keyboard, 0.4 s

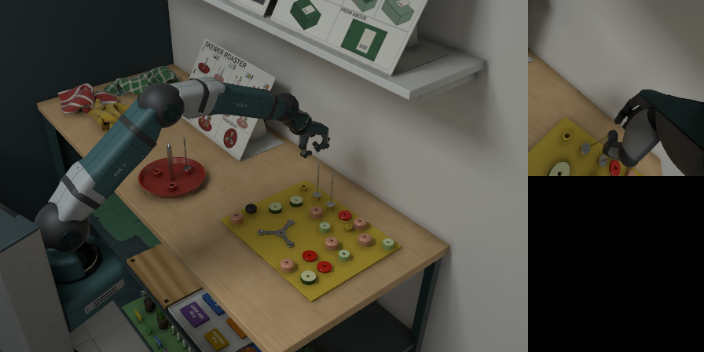R 145 916 1419, 4 100 4, 82 -6 57, 6, tips 18 31 107, 18 63 108, 7 43 74. Base. Camera 1081, 0 57 82, 100 0 0

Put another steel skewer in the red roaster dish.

> d13 f13 s3 e1
